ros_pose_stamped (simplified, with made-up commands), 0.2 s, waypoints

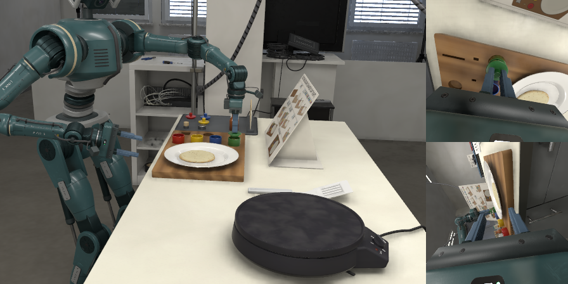R 362 -197 921, 83 51 -24, -20 -12 -97, 50. L 596 122 937, 0 0 -100, 34 -94 0, 14. Base. Camera 1208 -1494 1432, -38 87 -30, 91 41 3
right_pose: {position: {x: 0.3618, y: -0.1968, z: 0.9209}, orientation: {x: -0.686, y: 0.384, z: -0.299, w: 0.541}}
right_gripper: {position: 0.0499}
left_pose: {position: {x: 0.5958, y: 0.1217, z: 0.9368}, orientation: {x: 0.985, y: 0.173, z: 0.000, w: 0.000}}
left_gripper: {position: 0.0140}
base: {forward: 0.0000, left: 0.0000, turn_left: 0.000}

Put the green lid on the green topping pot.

right_pose: {position: {x: 0.3619, y: -0.1969, z: 0.9207}, orientation: {x: -0.686, y: 0.384, z: -0.300, w: 0.541}}
left_pose: {position: {x: 0.5958, y: 0.1217, z: 0.9358}, orientation: {x: 0.985, y: 0.173, z: 0.000, w: 0.000}}
left_gripper: {position: 0.0004}
base: {forward: 0.0000, left: -0.0001, turn_left: 0.000}
